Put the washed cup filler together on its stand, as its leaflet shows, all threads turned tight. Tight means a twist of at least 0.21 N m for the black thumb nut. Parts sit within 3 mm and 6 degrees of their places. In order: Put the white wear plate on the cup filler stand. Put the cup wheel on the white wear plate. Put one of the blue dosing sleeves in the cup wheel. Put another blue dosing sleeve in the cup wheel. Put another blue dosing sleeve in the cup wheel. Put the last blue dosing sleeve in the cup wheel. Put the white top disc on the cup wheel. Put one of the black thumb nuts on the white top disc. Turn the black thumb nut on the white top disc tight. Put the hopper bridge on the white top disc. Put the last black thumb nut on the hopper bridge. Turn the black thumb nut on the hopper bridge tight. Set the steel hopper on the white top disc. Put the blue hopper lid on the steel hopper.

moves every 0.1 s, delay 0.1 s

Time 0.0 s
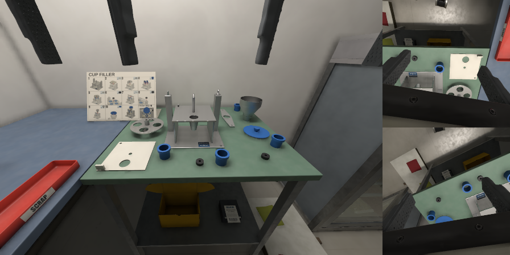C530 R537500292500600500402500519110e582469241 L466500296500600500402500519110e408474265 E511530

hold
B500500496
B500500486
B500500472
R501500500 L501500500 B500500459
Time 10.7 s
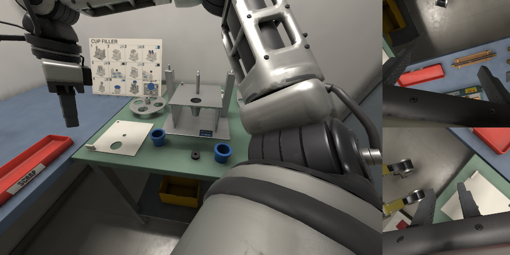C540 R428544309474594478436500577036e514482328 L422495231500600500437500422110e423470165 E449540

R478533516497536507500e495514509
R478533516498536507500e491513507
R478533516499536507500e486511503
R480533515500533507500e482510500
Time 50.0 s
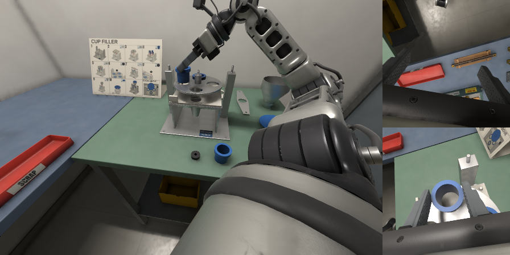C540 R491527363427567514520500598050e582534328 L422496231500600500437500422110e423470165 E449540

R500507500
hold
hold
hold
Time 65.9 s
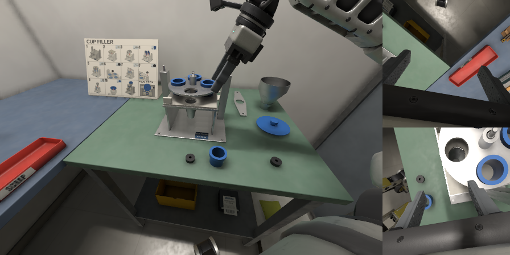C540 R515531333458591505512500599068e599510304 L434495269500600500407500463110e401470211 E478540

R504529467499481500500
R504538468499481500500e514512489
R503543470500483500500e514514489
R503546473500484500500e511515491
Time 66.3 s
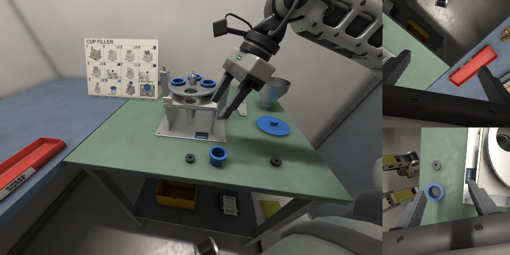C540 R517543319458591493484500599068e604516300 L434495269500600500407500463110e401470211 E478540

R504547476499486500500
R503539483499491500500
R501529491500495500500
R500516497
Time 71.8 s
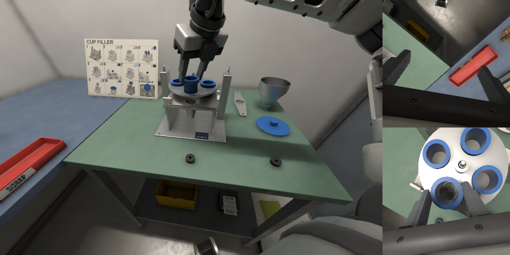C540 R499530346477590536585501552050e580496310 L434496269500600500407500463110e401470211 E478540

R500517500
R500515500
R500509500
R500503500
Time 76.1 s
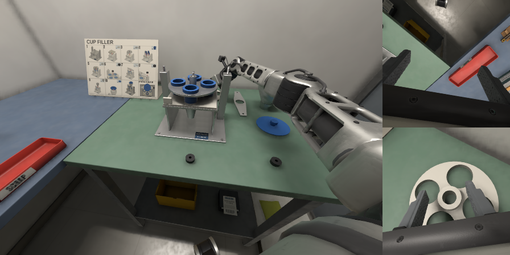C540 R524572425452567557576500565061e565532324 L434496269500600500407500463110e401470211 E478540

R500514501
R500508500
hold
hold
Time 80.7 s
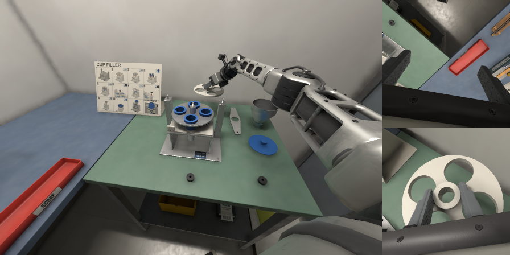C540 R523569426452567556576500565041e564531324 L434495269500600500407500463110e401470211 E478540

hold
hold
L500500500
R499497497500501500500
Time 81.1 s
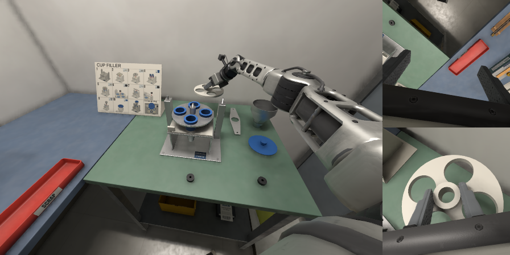C540 R523570426452567556576500565041e564531324 L434495268500600500407500463110e401470211 E478540

R495491488500502500500
R493486478500503500500
R490481468500504500500
R487478461500505500500
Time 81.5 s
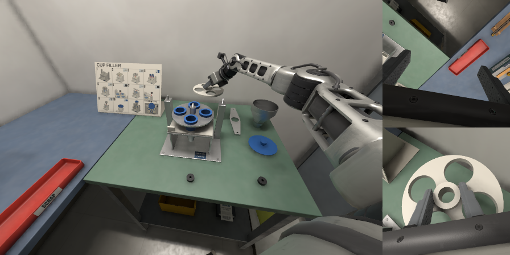C540 R522566421454567558578500562041e573528322 L434496269500600500407500463110e401470211 E478540

R484476457500505501500
R483475455499506501500
R483475455499506500500
R484475455499506500500
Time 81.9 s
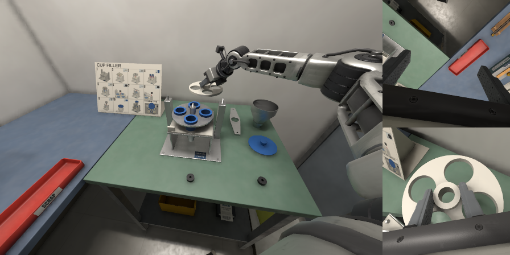C540 R516557404458567562583500556041e586519315 L434495269500600500407500463110e401470211 E478540

R484478454500506500500
R483481453500507500500
R482487451499507500500e501487496
R481493450499507500500e496487499
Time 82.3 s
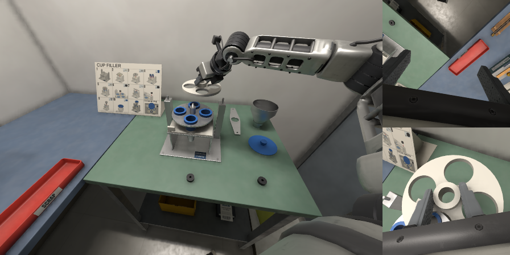C540 R509547384464567566588500547041e590514311 L434495269500600500407500463110e401470211 E478540

R482502452500507500500e492490502
R484510456500506500500
R489518469499504499500
R494521485
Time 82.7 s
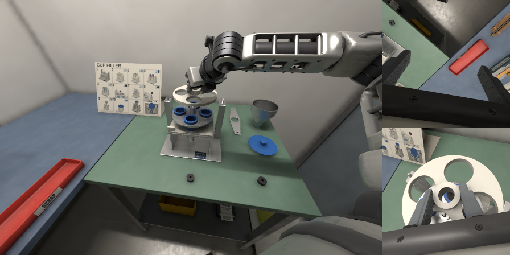C540 R502548364471566569592501539041e588510312 L434495269500600500407500463110e401470211 E478540

R498516495
R499506499500500500500
hold
R500499500
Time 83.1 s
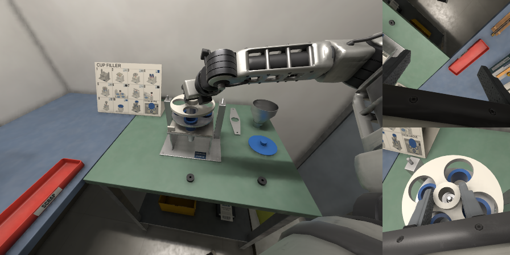C540 R500554360472567569593500537041e587512313 L434495269500600500407500463110e401470211 E478540

hold
R501502500
R501504500500499500500
R500508500
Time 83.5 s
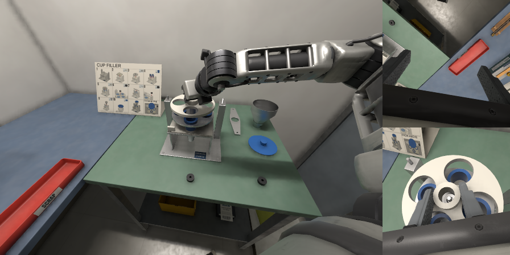C540 R500555360472567569593500537041e587512313 L434495269500600500407500463110e401470211 E478540

R500511500
R500509500
hold
hold
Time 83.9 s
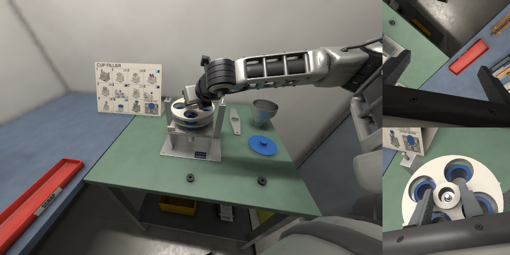C540 R500558360472567568593500538041e587514313 L434495269500600500407500463110e401470211 E478540

hold
R499503499
R499506499
R499506499
R500504500
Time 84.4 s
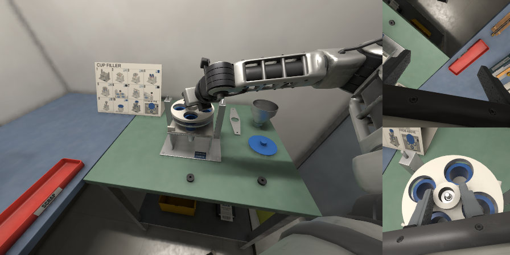C540 R500560360472567568593500538041e587514314 L434495269500600500407500463110e401470211 E478540

R500504500
R500504500
R500504500
R500504500499500500500
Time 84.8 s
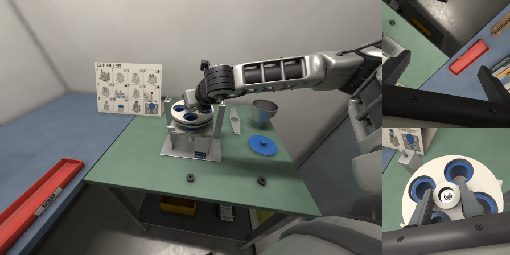C540 R500561360471567569593501538041e587515314 L434495269500600500407500463110e401470211 E478540

hold
hold
R500503501
R500502502
R499502502
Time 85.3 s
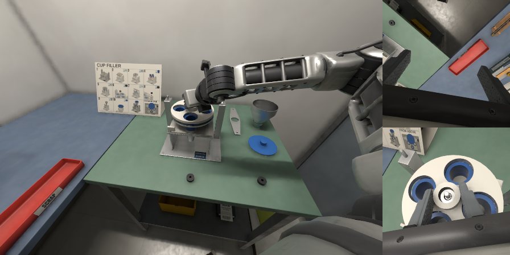C540 R500561360471567569593501538041e587515314 L434495269500600500407500463110e401470211 E478540

hold
R498502501
R498502500
R498502499
R498502498
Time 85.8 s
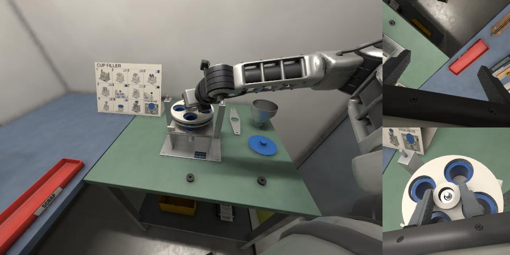C540 R500561360472567568593501538041e586515314 L434495269500600500407500463110e401470211 E478540

R499502497
R500502497
R501502497
R501502498
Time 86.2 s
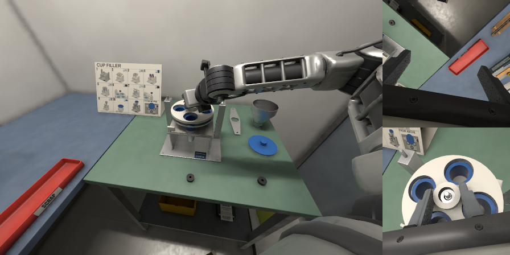C540 R500561359472567569593501537041e587515314 L434495269500600500407500463110e401470211 E478540

R501501500
R501500501
R501500502
Re498497500
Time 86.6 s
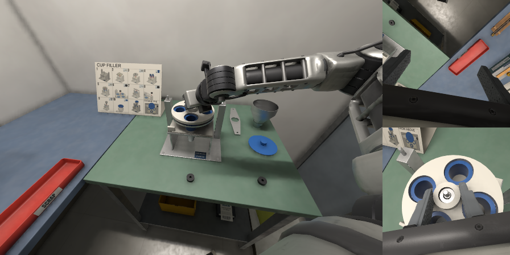C540 R500561359471567568593501538041e587515314 L434495269500600500407500463110e401470211 E478540

R499499502
R499499502
R499500500
R499501499
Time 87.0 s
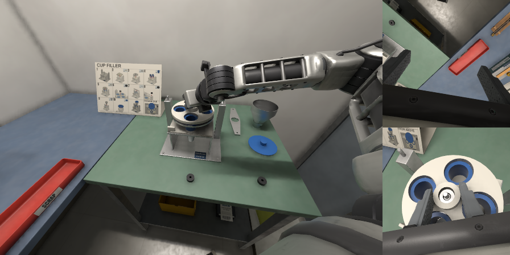C540 R500562360472568568593501538041e587515314 L434496269500600500407500463110e401470211 E478540

R499501498
hold
hold
hold
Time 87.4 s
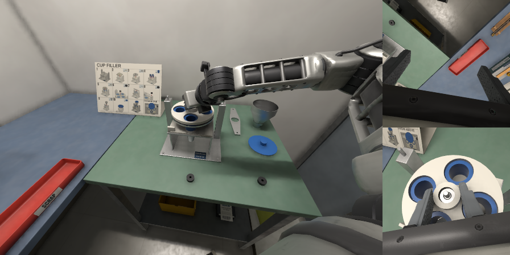C540 R500562360472567568593501538041e587515314 L434496269500600500407500463110e401470211 E478540

hold
R499503500500501500500
R499505500
R500504499
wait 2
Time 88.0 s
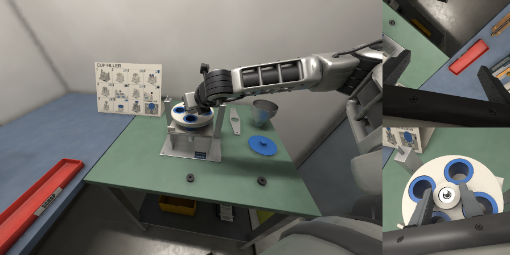C540 R500563360472567569593500537041e586515314 L434496269500600500407500463110e401470211 E478540

R500500500
R500500500500500500515
hold
hold
hold
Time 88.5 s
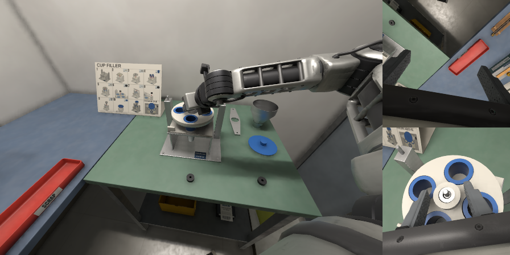C540 R500563360472567569593500537056e586516314 L434496269500600500407500463110e401470211 E478540

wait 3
R500487499499500500500
R499475497498498499500
R498473486494492497500
R497480474489485494490
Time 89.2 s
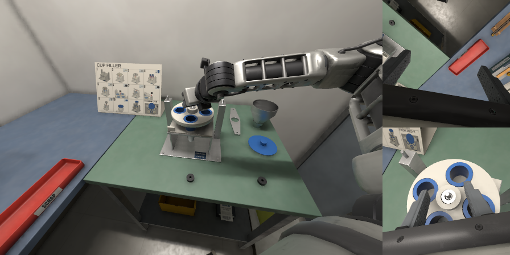C540 R500558359472568567593501538056e587514313 L434496269500600500407500463110e401470211 E478540

R496492466487480492500e505489493
R496503464486479491500e504491495
R497509463486479490500
R497511463487478489500
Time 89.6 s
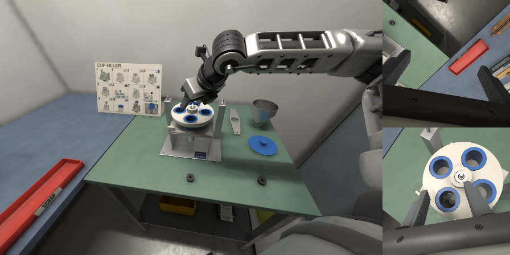C540 R498554346465582546580500560056e589509311 L434496269500600500407500463110e401470211 E478540

R498511464488478487500
R499513464489479486500
R499520464491479486500
R500530465492479485500
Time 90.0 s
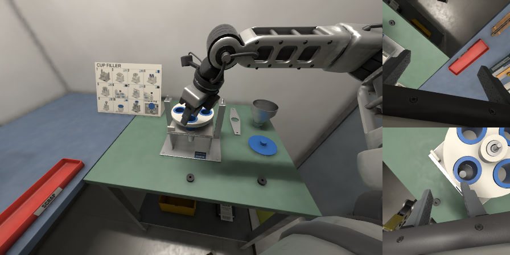C540 R498558330471593520557500582046e585508313 L434495269500600500407500463110e401470211 E478540

R501539468493480485500
R501546471494482486500e474506513
R501549475496484488500
R501550479497486490500
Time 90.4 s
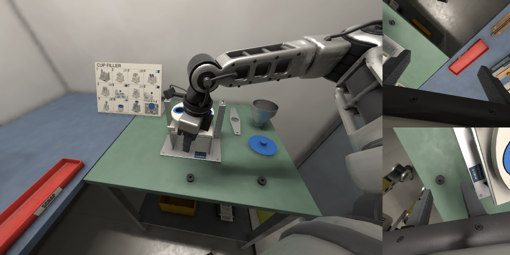C540 R498574316488599504530500595046e576510318 L434495269500600500407500463110e401470211 E478540

R500552485498491493500
R500551491500495496500
R500542496
R500530499500499500500
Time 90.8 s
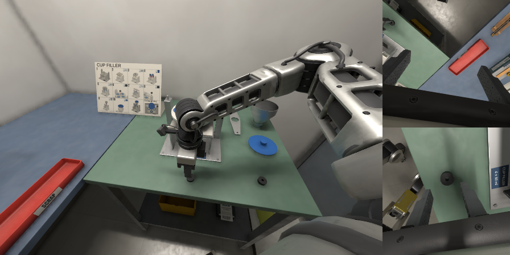C540 R498596310499600500516500599046e565518323 L434495269500600500407500463110e401470211 E478540

R500516500
hold
hold
hold
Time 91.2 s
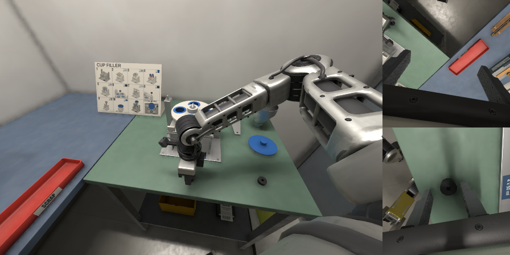C540 R498604309500600500515500599046e564523324 L434495269500600500407500463110e401470211 E478540

hold
R501506502
R502512504500500499500e497503501
R501515503
R500514501
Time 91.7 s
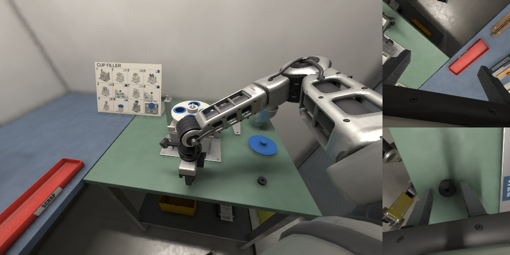C540 R498607310500600500515500599046e563524324 L434495269500600500407500463110e401470211 E478540

R500509500
hold
hold
R500500499500500500476
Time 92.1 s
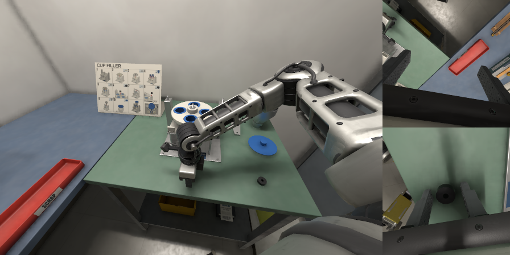C540 R498611310500600500515500599046e562526324 L434496269500600500407500463110e401470211 E478540

hold
R500500500
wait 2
R500499500500500500493
R500500500500500500504
R500500500
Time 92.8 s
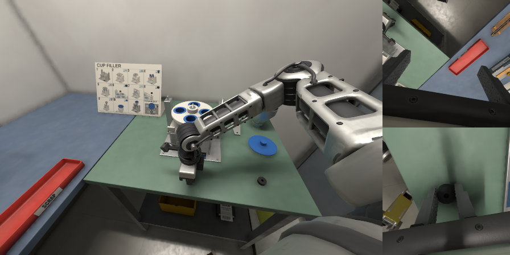C540 R498611310500600500515500599028e562526324 L434496269500600500407500463110e401470211 E478540

hold
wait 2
R500486500
R500471501500499500500
R500457505500493500500
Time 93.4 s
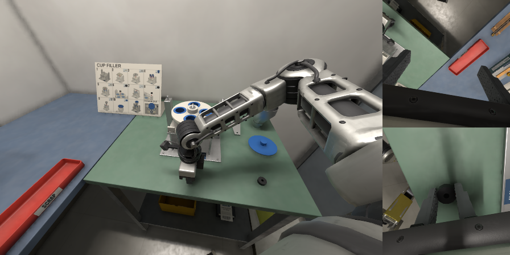C540 R498607310500600500515500599028e563525324 L434496269500600500407500463110e401470211 E478540

R501450510500486500500
R501447515500477500500
R502448520500471500500e511477492
R502449523500466500500e509479492
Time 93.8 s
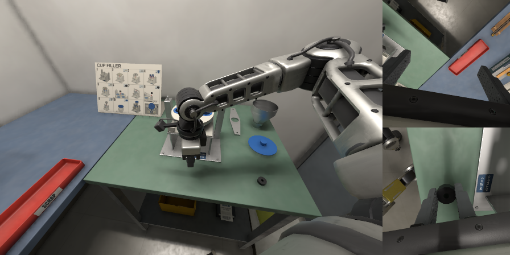C540 R499586315500600500489500599028e568515322 L434496269500600500407500463110e401470211 E478540

R501450525500463499500
R501455526500462499500
R501462527500461500500
R502472527500461500500
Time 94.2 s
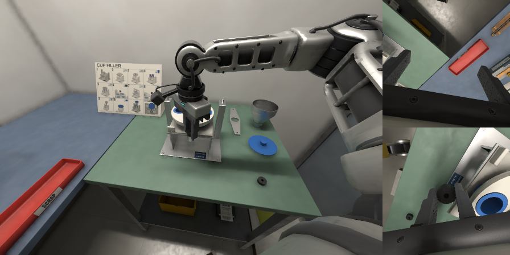C540 R499565326500600500440500580028e571508319 L434496269500600500407500463110e401470211 E478540

R502480527500461500500
R502486526500460500500e495499501
R501489526501460500500
R501489526501461500500
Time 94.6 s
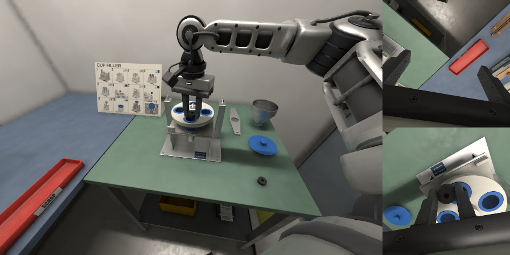C540 R500557337500600500406500533028e570507319 L434495269500600500407500463110e401470211 E478540

R501490527501461500500
R502490527501460500500
R502490526501460500500
R501492526500461499500
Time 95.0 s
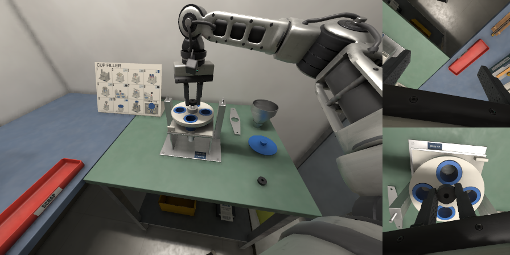C540 R501552349499600500403499476028e567508320 L434495269500600500407500463110e401470211 E478540

R501497525500464500500e489499502
R501508517501474500500e495503502
R501517509501485500500
R500514504
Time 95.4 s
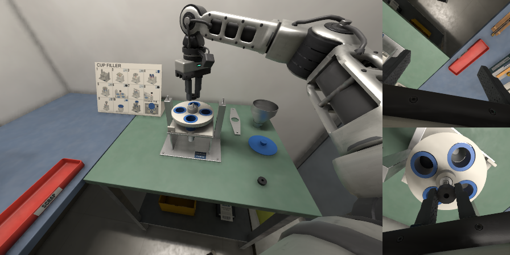C540 R501553357500600500423500437028e563509321 L434496269500600500407500463110e401470211 E478540

R500505501500498500500
hold
hold
hold
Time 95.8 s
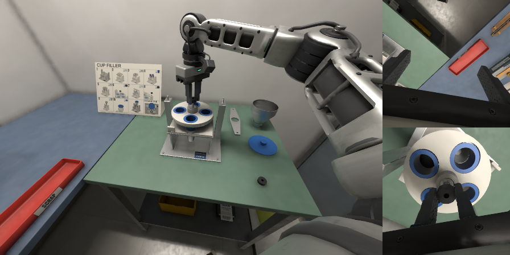C540 R501556358500600500425500434028e563511322 L434496269500600500407500463110e401470211 E478540

hold
R500502500
R500504499
R500507499
R500508500
R500506500
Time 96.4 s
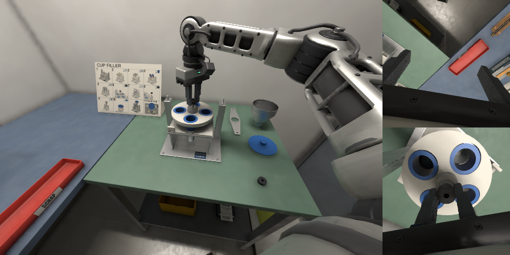C540 R501558358500600500425500434028e563512322 L434496269500600500407500463110e401470211 E478540

hold
hold
hold
R500502500
R500504500500504500500
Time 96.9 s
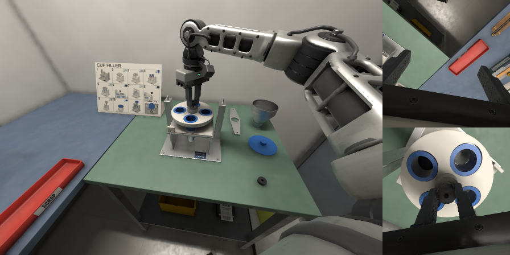C540 R501559358500600500425500434028e564513322 L434496269500600500407500463110e401470211 E478540

R500503500500523500500
R500501501500543500500
R500501501500552500500
R500501501500554500500e499494499
